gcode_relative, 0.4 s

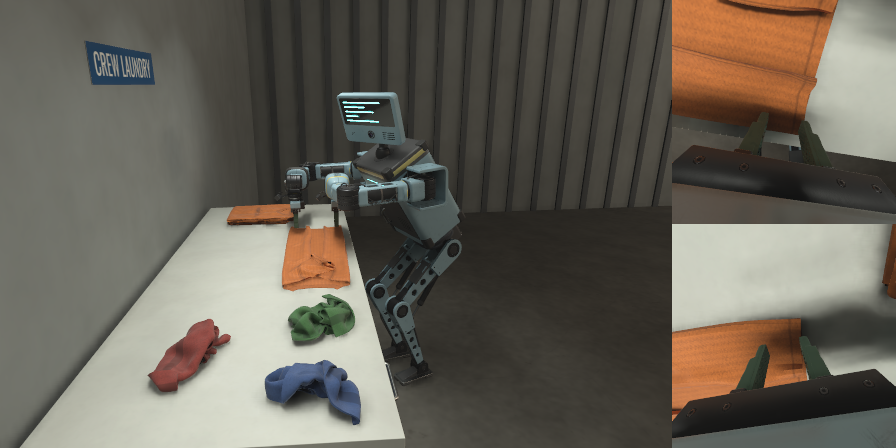R 522 -168 842, 0 1 -100, -28 -96 -1, 43. L 339 -99 843, 0 0 -100, -37 -93 0, 43. Base. Camera 1148 1859 1489, -36 -88 -29, -92 39 -2

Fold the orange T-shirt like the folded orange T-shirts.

T1 G91 G1 X0.8 Y1.9 Z-1.7 A0.0 B-0.1 C-2.1 S43.2
T2 G91 G1 X-0.5 Y-5.0 Z-3.2 A0.3 B0.2 C1.5 S42.8
